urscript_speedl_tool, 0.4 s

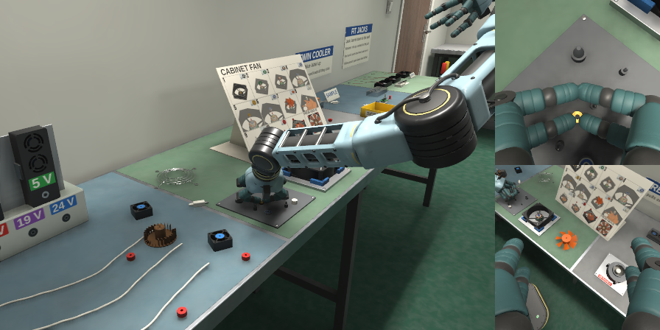R 557 75 1208, -80 60 3, -2 -9 100, 112, tips 19 -66 131, 19 66 131, -19 66 131, -19 -66 131. L 32 448 861, -6 78 62, 100 0 9, 0, tips 19 6 107, 19 -6 107, -19 -9 109, -19 9 109. Base. Camera 462, 0 39 92, 100 0 0

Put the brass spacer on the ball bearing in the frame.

speedl(in_tool([0.001, 0.000, 0.001, 0.00, 0.00, 0.00]), a=5) # right
rq_move(0) # right
set_thumb([0.000, 0.000, 0.000]) # right
set_index([0.000, 0.000, 0.000]) # right
set_middle([0.000, 0.000, 0.000]) # right
set_ring([0.000, 0.000, 0.000]) # right
speedl(in_tool([0.049, 0.006, -0.048, 0.00, 0.00, 0.00]), a=5) # left
rq_move(255) # left
set_thumb([0.000, 0.008, 0.004]) # left
set_index([0.000, -0.011, 0.007]) # left
set_middle([0.000, -0.011, 0.007]) # left
set_ring([0.000, 0.011, 0.007]) # left
set_base([0.000, 0.000, 0.000])
